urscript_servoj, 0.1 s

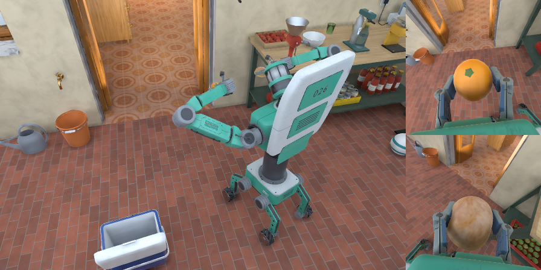R joints 145 50 73 137 78 69 81, 435 -188 932, 80 17 -57, 21 -98 0, 65. L joints 133 52 86 137 77 76 78, 435 187 933, 80 -17 -57, -21 -98 0, 63. Torso joints 8. Base. Camera -820 1111 1969, 61 -40 -68, -56 -83 -1
servoj([2.5294, 0.8791, 1.2824, 2.3899, 1.3698, 1.2062, 1.4088]) # right
rq_move(111) # right
servoj([2.3233, 0.9158, 1.5076, 2.3897, 1.3419, 1.3337, 1.3631]) # left
rq_move(116) # left
set_torso([0.008])
set_base([0.000, 0.000, 0.0000])

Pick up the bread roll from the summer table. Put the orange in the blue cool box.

servoj([2.5299, 0.8802, 1.2825, 2.3908, 1.3695, 1.2063, 1.4089]) # right
rq_move(112) # right
servoj([2.3243, 0.9148, 1.5084, 2.3894, 1.3430, 1.3346, 1.3634]) # left
rq_move(136) # left
set_base([0.031, 0.056, 0.0600])
